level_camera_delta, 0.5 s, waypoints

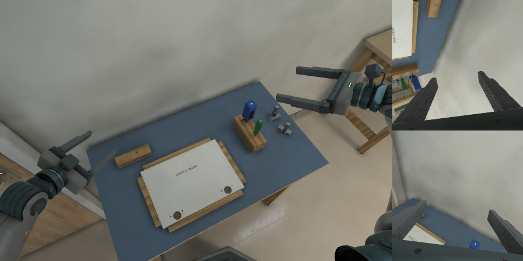R 287 538 492, -75 37 55, 59 1 81, 128. L -296 667 352, 31 50 81, -78 -35 52, 84. Base. Camera 1086, 1 85 52, 100 -1 0

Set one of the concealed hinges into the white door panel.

R569622540486502482500 L486604541469507521484 B501500500
